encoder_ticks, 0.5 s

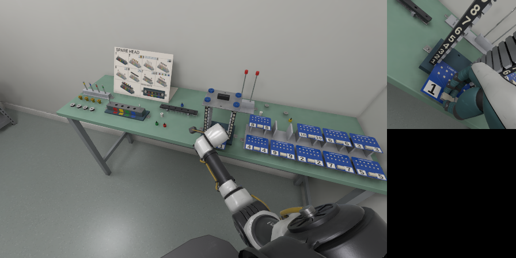R joints 15 13 82 -16 -66 48, 515 -399 38, 6 -3 -100, 71 -70 6, 9, tips 14 34 125, 24 58 126, 7 58 125, -10 43 56, -22 42 51. Torso joints 413. Base. Head -28 45. Camera 67 -42 713, 62 -33 -71, -47 -88 0
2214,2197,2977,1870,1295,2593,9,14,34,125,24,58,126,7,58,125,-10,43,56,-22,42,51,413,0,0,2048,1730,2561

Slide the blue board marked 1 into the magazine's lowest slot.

2253,2211,2900,1867,1349,2598,0,16,50,120,23,51,123,6,49,121,-10,43,56,-21,41,51,413,0,0,2048,1731,2561
